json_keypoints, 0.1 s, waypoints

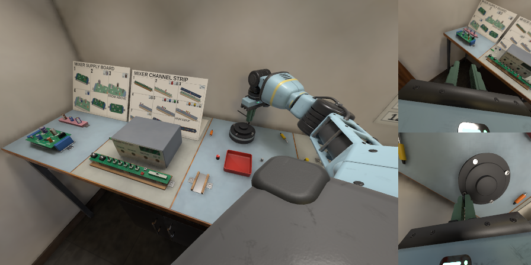R 481 -666 85, 0 -1 -100, 18 98 -1, 4. L 551 350 263, 85 -34 -41, -37 -93 0, 25. Base. Head -40 40. Camera 153 -55 534, 59 -49 -64, -64 -76 0
{"right": {"points": [481.8, -665.2, 205.0, 479.1, -677.8, 85.1, 483.5, -654.0, 84.9]}, "left": {"points": [449.0, 390.2, 312.4, 542.2, 328.8, 262.7, 559.0, 371.0, 262.9]}, "base": [0.0, 0.0, 0.000], "head": [-0.700, 0.696]}

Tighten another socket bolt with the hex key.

{"right": {"points": [481.4, -663.7, 205.0, 483.5, -674.4, 85.1, 478.9, -654.6, 84.9]}, "left": {"points": [449.0, 390.1, 311.9, 542.4, 328.7, 262.8, 559.1, 371.0, 262.6]}, "head": [-0.697, 0.697]}
